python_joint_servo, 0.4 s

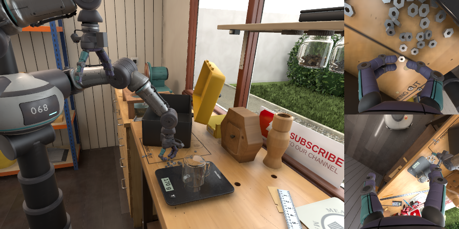R joints 143 -11 56 41 155 106 135, 325 23 357, 0 0 -100, 0 100 0, 83, tips 0 -50 96, 8 49 97, -8 49 97. L joints 109 3 -17 72 25 -40 44, 402 266 2, 0 0 -100, -31 -95 0, 13, tips 0 13 84, 8 -12 85, -8 -12 85. Torso joints 390. Camera 722 -346 462, -42 83 -37, 89 46 3
right.servo_j([2.491, -0.200, 0.969, 0.721, 2.702, 1.848, 2.358])
right.gripper.move(0.083)
right.move_thumb(0.000, -0.050, 0.096)
right.move_index(0.008, 0.049, 0.097)
right.move_middle(-0.008, 0.049, 0.097)
left.servo_j([1.908, 0.046, -0.300, 1.264, 0.430, -0.703, 0.776])
left.gripper.move(0.013)
left.move_thumb(0.000, 0.013, 0.084)
left.move_index(0.008, -0.012, 0.085)
left.move_middle(-0.008, -0.012, 0.085)
torso.move(0.390)

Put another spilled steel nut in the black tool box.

right.servo_j([2.490, -0.200, 0.969, 0.720, 2.702, 1.848, 2.358])
left.servo_j([1.890, 0.049, -0.297, 1.251, 0.431, -0.698, 0.776])
left.gripper.move(0.010)
left.move_thumb(0.000, 0.010, 0.084)
left.move_index(0.008, -0.010, 0.085)
left.move_middle(-0.008, -0.010, 0.085)
